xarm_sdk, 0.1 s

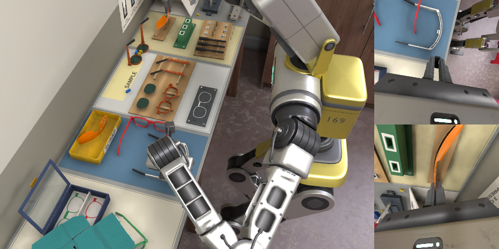R 537 -566 70, 6 -17 -98, 95 33 0, 2. L 337 247 121, -3 -38 -93, -100 9 0, 12. Base. Camera 202 827 1040, 11 -63 -77, -98 -18 1
right.set_servo_cartesian([537.4, -566.3, 70.0, -179.9, 10.0, 109.0])
right.set_gripper_position(13)
left.set_servo_cartesian([337.3, 247.4, 121.3, -179.9, -22.1, -95.3])
left.set_gripper_position(93)
base.move(0.0, 0.0, 0.0)

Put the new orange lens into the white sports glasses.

right.set_servo_cartesian([530.7, -544.0, 92.9, -180.0, 10.0, 109.0])
right.set_gripper_position(0)
left.set_servo_cartesian([337.2, 247.5, 121.3, -179.9, -22.1, -95.3])
left.set_gripper_position(3)
base.move(0.1, 0.0, 0.0)
